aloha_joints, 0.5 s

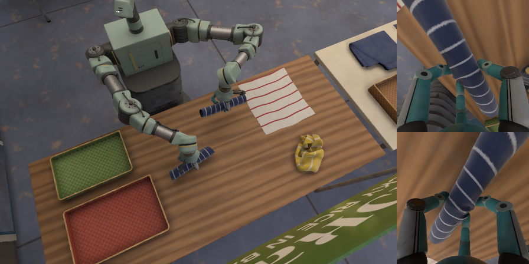R joints 98 -3 -112 43 137 -92 -119, 642 6 63, 6 1 -100, -98 -17 -6, 47, tips 0 -38 148, 21 19 145, -20 20 145. L joints 105 55 -95 115 -118 111 24, 445 274 136, 3 0 -100, 100 0 3, 45, tips 0 39 148, 19 -18 145, -19 -18 144. Torso joints 256. Base. Camera 927 -88 1203, -34 16 -93, 41 91 1
[1.829, 0.960, -1.665, 2.014, -2.056, 1.945, 0.417, 0.32, 0.000, 0.039, 0.148, 0.019, -0.018, 0.145, -0.019, -0.018, 0.144, 1.704, -0.058, -1.962, 0.758, 2.394, -1.604, -2.075, 0.33, 0.000, -0.038, 0.148, 0.021, 0.019, 0.145, -0.020, 0.020, 0.145, 0.256, 0.000, 0.000, 0.000]

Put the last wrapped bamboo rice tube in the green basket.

[1.831, 0.960, -1.665, 2.015, -2.057, 1.947, 0.418, 0.21, 0.000, 0.019, 0.142, 0.011, -0.007, 0.140, -0.011, -0.006, 0.140, 1.796, 0.032, -1.962, 0.954, 2.434, -1.633, -1.919, 0.23, 0.000, -0.017, 0.142, 0.013, 0.008, 0.141, -0.013, 0.007, 0.141, 0.256, 0.000, 0.000, 0.000]
